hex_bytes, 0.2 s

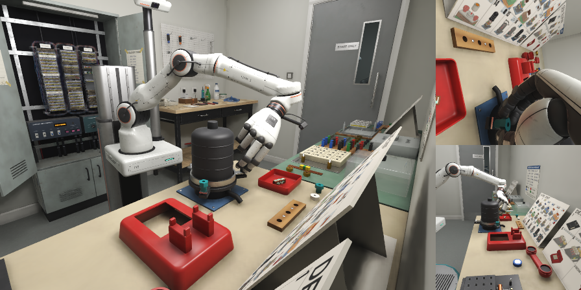R 89 273 703, -56 82 13, -22 1 -98, 20, tips 21 47 176, 34 89 177, 9 87 178, -14 59 81, -31 59 73. Base. Camera 361, 0 29 96, 100 -1 0

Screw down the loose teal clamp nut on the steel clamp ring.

7FA7FB7FF800800800D6E7FB7EC8037FE82380980080F809800800800800800800800800800
